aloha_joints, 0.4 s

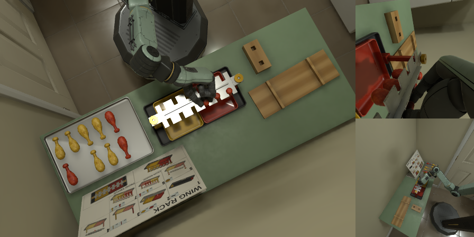R joints -43 15 109 48 -90 -108, 374 500 1012, 36 62 -69, -87 50 0, 5, tips 21 39 148, 22 72 150, 8 54 76, -13 52 67. Torso joints 695. Base. Camera 564 535 2028, -9 -8 -99, -56 83 -1
[-0.758, 0.266, 1.898, 0.836, -1.570, -1.878, 0.04, 0.021, 0.039, 0.148, 0.022, 0.072, 0.150, 0.008, 0.054, 0.076, -0.013, 0.052, 0.067, 0.695, 0.000, 0.000, 0.000]

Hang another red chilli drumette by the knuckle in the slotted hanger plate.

[-0.757, 0.259, 1.904, 0.836, -1.571, -1.878, 0.05, 0.021, 0.038, 0.148, 0.022, 0.073, 0.150, 0.008, 0.054, 0.076, -0.013, 0.052, 0.067, 0.695, 0.000, 0.000, 0.000]
